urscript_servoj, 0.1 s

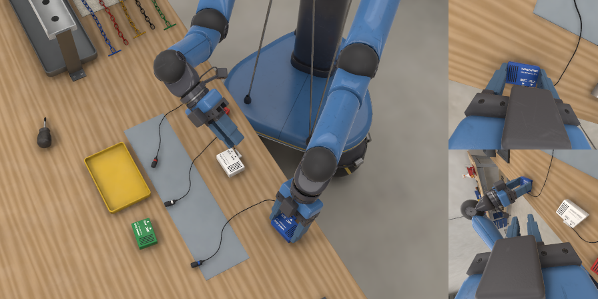R joints -7 57 72 52 -94 34, 725 36 147, 24 82 -52, 2 -54 -84, 20. L joints 3 73 30 9 -86 -28, 822 214 21, 30 -15 -94, -44 -90 0, 64. Torso joints 448. Camera 1475 365 1498, -46 -22 -86, -41 91 -1
servoj([-0.1170, 0.9928, 1.2521, 0.9016, -1.6354, 0.5887]) # right
rq_move(202) # right
servoj([0.0458, 1.2827, 0.5225, 0.1615, -1.5073, -0.4875]) # left
rq_move(81) # left
set_torso([0.448])

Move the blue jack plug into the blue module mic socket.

servoj([-0.1169, 0.9934, 1.2502, 0.9017, -1.6348, 0.5879]) # right
servoj([0.0459, 1.2882, 0.5083, 0.1616, -1.4994, -0.4889]) # left
rq_move(32) # left
